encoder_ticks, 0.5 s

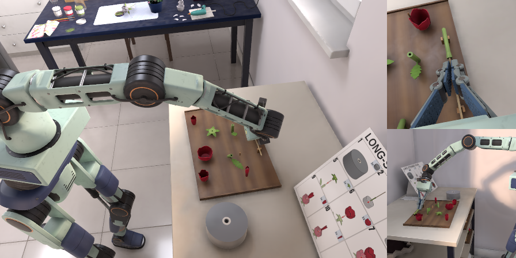R joints -8 79 10 48 33 59 59, 640 306 838, -12 60 -79, 94 34 11, 3. Torso joints 433. Base. Camera 624 -424 1629, -19 66 -73, 98 20 -8
1957,2949,2161,2597,2426,2715,2720,3,433,0,0,2048

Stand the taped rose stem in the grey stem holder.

1917,2839,2100,2692,2382,2693,2789,0,433,0,0,2048
